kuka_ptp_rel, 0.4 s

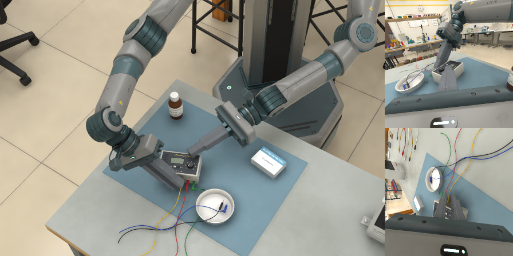R joints 58 49 -25 45 -92 91 7, 728 -541 33, 33 57 -75, -26 -71 -66, 14. L joints 59 -21 -77 49 71 -7 161, 655 -480 58, 35 -92 -16, -93 -35 0, 0. Torso joints 664. Camera 1449 -576 1254, -59 7 -81, 19 98 -5

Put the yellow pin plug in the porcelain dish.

R: PTP_REL {A1 -0.35, A2 -0.35, A3 -0.12, A4 0.05, A5 0.00, A6 -0.57, A7 0.01}
L: PTP_REL {A1 -0.02, A2 -0.01, A3 0.05, A4 0.00, A5 -0.12, A6 -0.03, A7 0.05}
